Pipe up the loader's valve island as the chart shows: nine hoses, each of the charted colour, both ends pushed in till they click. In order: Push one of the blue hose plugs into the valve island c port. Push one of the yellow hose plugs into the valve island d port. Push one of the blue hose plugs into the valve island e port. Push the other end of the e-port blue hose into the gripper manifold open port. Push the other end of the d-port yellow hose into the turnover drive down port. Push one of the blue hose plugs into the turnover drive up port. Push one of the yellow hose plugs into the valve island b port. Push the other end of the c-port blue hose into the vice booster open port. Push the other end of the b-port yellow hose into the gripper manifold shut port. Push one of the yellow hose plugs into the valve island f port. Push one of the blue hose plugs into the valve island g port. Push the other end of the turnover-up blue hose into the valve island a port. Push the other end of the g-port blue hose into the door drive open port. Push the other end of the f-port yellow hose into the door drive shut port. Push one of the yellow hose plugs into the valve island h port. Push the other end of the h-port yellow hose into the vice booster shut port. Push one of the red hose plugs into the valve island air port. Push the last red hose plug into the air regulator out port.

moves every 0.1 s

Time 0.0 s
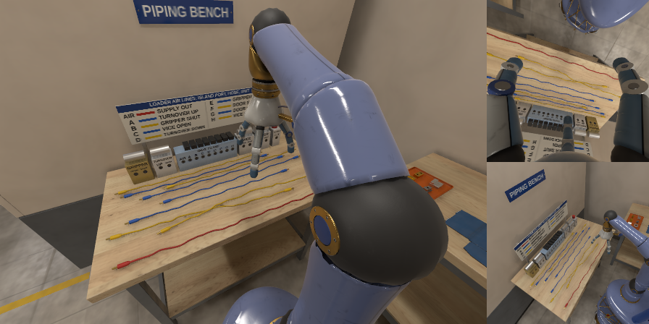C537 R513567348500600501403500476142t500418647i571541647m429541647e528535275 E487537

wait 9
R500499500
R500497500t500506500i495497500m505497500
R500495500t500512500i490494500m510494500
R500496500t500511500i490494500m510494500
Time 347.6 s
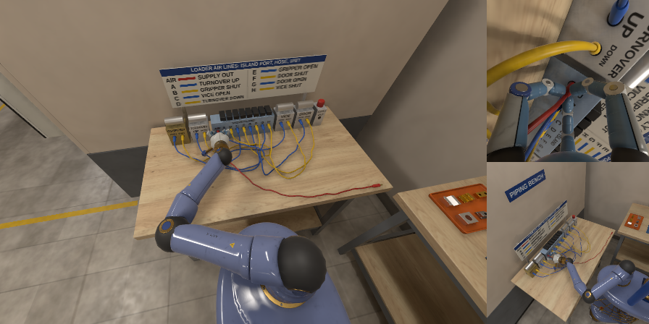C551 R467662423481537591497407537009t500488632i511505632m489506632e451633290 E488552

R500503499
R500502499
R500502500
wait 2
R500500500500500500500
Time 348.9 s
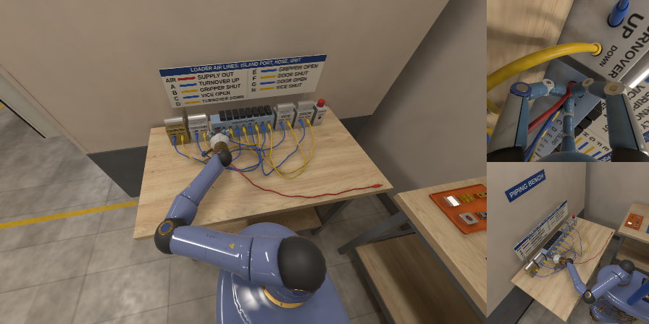C552 R467662422481537591497407537010t500488632i511506633m489508633e451633288 E488552

Rt500491501i507504500m493503500
Rt500494501m493503501
Rm497501500
Ri501500500
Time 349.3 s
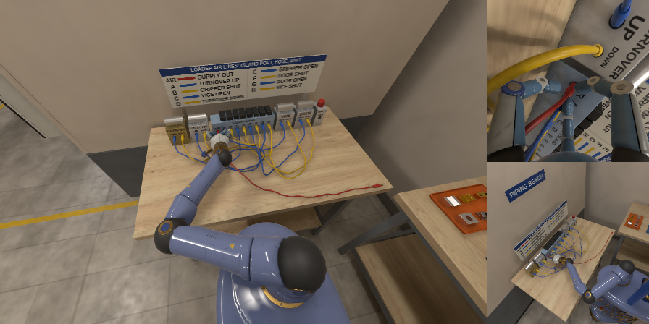C552 R467663421481537591497407537025t500479633i518510633m482510633e451633288 E488552

R500499498t500501500m501500500
R500499495i499500500
R498497491
R492494487
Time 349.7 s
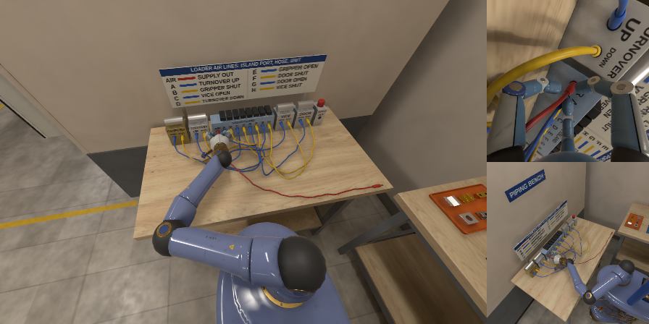C552 R467662420481537591497407537024t500480633i518510633m483510632e450632286 E488552

R495488483500502501500e494488482
R513478480500509505500e493479480
R531474477500515508500e493470480
R544478476500519510500e495468484
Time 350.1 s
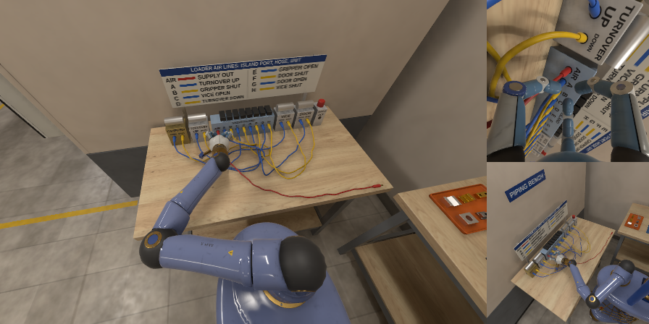C552 R470655412487536592505407537024t500480633i517510633m483510632e448624278 E488552

R551485477500521511500e497472488
R554489477500521511500e498473492
R554491477500521511500e501473498
R555493478500521511500e502473503
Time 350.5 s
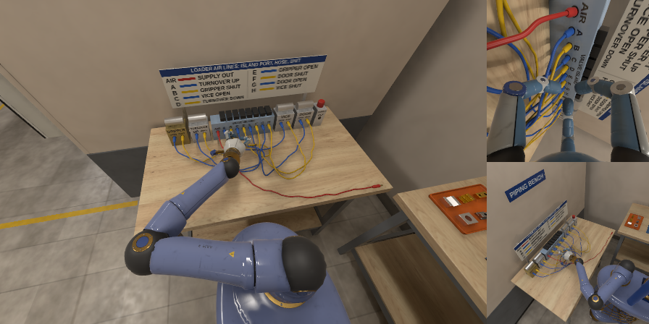C552 R493649402508536593530410532024t500480633i517510633m483510632e447613274 E488552

R556494478500520511500e502473506
R557495478500520510500e503474510
R557497479500520510500e505475516
R556498479500520510500e507473520
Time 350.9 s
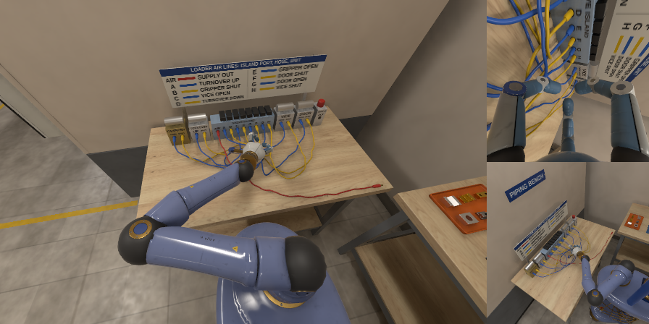C552 R517647392529539588552417520024t500480633i517510633m483510632e448602279 E488552

R556498479500519510500e510472524
R556499479500519510500e512472528
R555500479500519510500e516472531
R555500479500519510500e520471534
